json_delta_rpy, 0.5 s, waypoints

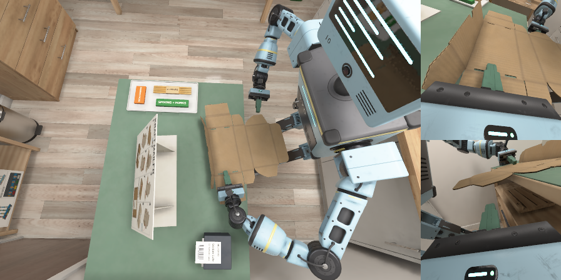R 223 -146 811, 26 96 -4, 97 -26 1, 0. L 473 179 867, 1 -90 -43, -100 -1 0, 0. Base. Camera 606 261 1770, -9 -27 -96, -99 15 5

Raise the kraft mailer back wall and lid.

{"right": {"position": {"x": 1.6, "y": 32.1, "z": 1.3}, "rotation": {"roll": -0.2, "pitch": 0.1, "yaw": 0.0}}, "left": {"position": {"x": -0.8, "y": -2.1, "z": -17.8}, "rotation": {"roll": 1.2, "pitch": 0.6, "yaw": -0.1}}, "base": {"forward": 0.0, "left": -0.1, "turn_left": 0.0}}
